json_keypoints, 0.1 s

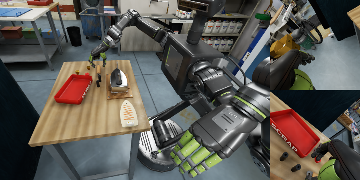R 510 -168 965, 1 0 -100, 100 -1 1, 44, tips 15 17 125, 24 76 126, 6 76 125, -10 40 66, -21 39 59. L 270 480 1099, 1 0 -100, -97 -26 -1, 96, tips 15 12 123, 21 -106 124, 4 -106 125, -13 -107 122, -28 -104 102. Base. Camera 462 596 1406, -20 -73 -65, -98 20 6
{"right": {"points": [508.8, -168.4, 1085.3, 478.0, -167.6, 964.9, 542.2, -168.6, 965.6], "thumb": [14.7, 17.1, 124.7], "index": [24.0, 76.4, 125.7], "middle": [6.3, 76.4, 125.3], "ring": [-9.8, 40.2, 66.1], "little": [-21.3, 39.5, 59.2]}, "left": {"points": [269.0, 479.8, 1218.7, 213.9, 464.8, 1098.3, 326.0, 494.6, 1099.1], "thumb": [15.0, 12.0, 123.1], "index": [21.1, -105.7, 124.2], "middle": [4.0, -106.2, 125.3], "ring": [-12.6, -106.9, 121.5], "little": [-28.2, -104.4, 102.2]}, "base": [0.0, 0.0, 0.000]}

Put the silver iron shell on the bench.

{"right": {"points": [471.0, -139.3, 1103.6, 439.9, -138.3, 983.3, 504.2, -139.5, 983.8], "thumb": [14.5, 16.7, 124.7], "index": [24.0, 76.9, 125.7], "middle": [6.3, 77.2, 125.1], "ring": [-9.9, 40.1, 65.5], "little": [-21.1, 39.5, 59.3]}, "left": {"points": [269.1, 479.6, 1218.7, 214.1, 464.5, 1098.3, 326.2, 494.4, 1099.2]}}
